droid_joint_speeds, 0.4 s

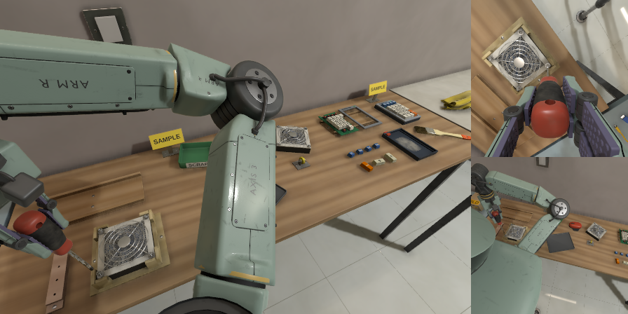R joints 32 109 -55 123 -53 106 -131, 477 187 233, -1 0 -100, -81 58 1, 31. Torso joints 606. Base. Head -20 44. Camera 233 -28 539, 68 -25 -70, -34 -94 0

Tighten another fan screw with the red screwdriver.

[0.01, -0.01, -0.07, 0.08, -0.07, -0.07, 0.10, 0.82, 0.000, 0.000, 0.000, 0.000, 0.00, 0.00]
